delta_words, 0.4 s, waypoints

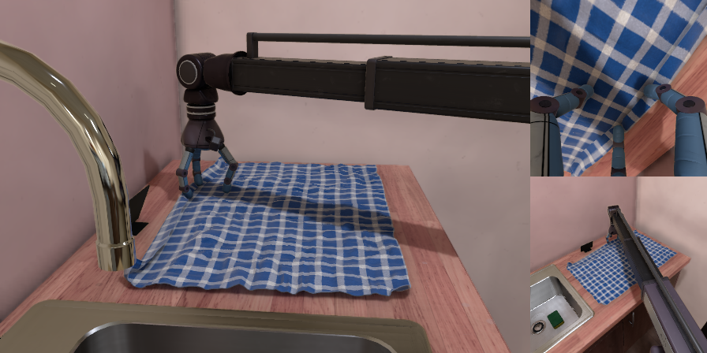R -134 352 1046, 0 100 0, -99 0 13, 78, tips 0 -47 146, 41 23 146, -41 23 147. Camera 369, 0 30 95, 100 1 0

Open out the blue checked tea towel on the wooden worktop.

R left 1 cw 1 tipleft 2 open 1t500500500i500501501m500501500
